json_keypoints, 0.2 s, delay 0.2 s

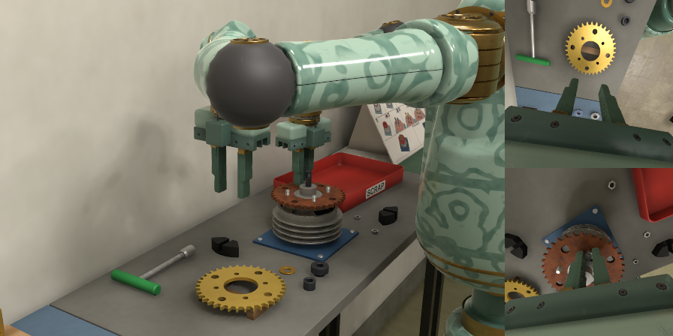R 418 -25 957, -1 0 -100, -30 -95 0, 12. L 359 305 1051, 0 0 -100, -100 1 0, 34. Base. Camera -196 1081 1402, 53 -79 -32, -83 -56 0
{"right": {"points": [418.7, -25.6, 1077.3, 422.9, -9.9, 957.3, 413.2, -40.8, 957.3]}, "left": {"points": [358.8, 305.7, 1171.3, 332.5, 305.8, 1051.2, 386.3, 305.2, 1051.4]}, "base": [0.0, 0.0, 0.000]}

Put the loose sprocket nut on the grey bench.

{"right": {"points": [419.0, -25.7, 1078.0, 409.7, -14.0, 958.0, 427.0, -36.9, 957.9]}, "left": {"points": [358.7, 305.8, 1171.3, 332.4, 305.9, 1051.2, 386.2, 305.3, 1051.5]}}
